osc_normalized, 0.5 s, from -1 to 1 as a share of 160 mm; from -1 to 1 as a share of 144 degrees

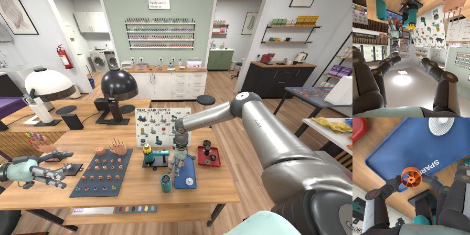R 527 -239 47, -1 0 -100, -57 82 0, 35, tips 0 -27 143, 23 94 137, 0 26 145, -23 94 136. L 584 266 293, 16 -93 -34, 98 17 0, 44, tips 0 31 145, 23 -101 131, 0 -30 147, -23 -101 131. Base. Head -24 36. Camera 136 -34 732, 74 -32 -59, -40 -92 0

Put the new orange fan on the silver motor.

[0.131, 0.204, 0.596, 0.000, 0.000, 0.000, 0.68, 0.000, 0.000, 0.000, 0.000, -0.063, 0.033, 0.000, 0.000, 0.000, 0.000, -0.022, 0.015, 0.000, 0.000, 0.000, 0.000, 0.000, 0.000, 0.30, 0.000, 0.000, 0.000, 0.000, 0.000, 0.000, 0.000, 0.000, 0.000, 0.000, 0.000, 0.000, 0.000, 0.000, 0.000, 0.000, 0.000]
